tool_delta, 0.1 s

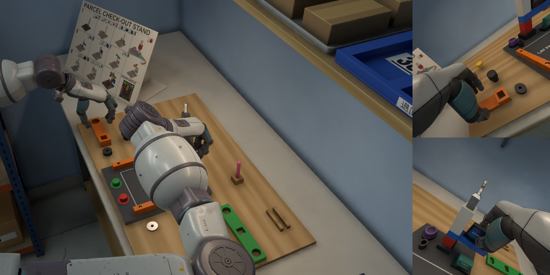R -11 887 971, 19 97 13, 85 -23 47, 6, tips 23 44 153, 31 71 154, 6 70 154. L -344 983 1228, 3 100 2, -90 4 -44, 53, tips 21 -22 153, 30 -94 155, 6 -95 155. Base. Camera 1057, 2 65 76, 100 -3 0

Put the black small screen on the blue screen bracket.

R502505503510498500494t502519494i499489496m500493497 L500500500500500500501t500500500m500500500 B500500500
